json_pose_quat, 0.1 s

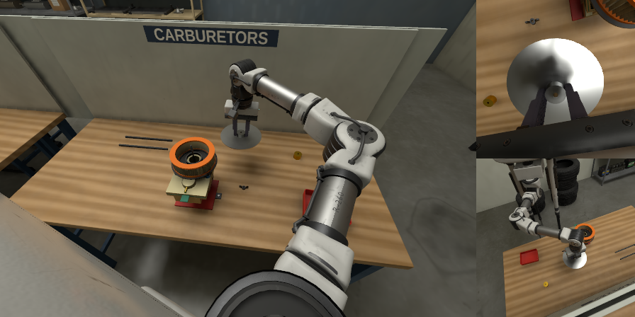R 764 275 170, -1 1 -100, -32 95 2, 31. Base. Head 26 47. Camera 242 35 641, 61 30 -73, 44 -90 0
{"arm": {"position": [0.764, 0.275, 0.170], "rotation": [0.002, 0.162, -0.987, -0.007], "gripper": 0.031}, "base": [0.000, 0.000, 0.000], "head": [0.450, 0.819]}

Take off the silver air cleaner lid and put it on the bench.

{"arm": {"position": [0.769, 0.273, 0.113], "rotation": [-0.002, 0.162, -0.987, -0.008], "gripper": 0.000}, "head": [0.453, 0.819]}
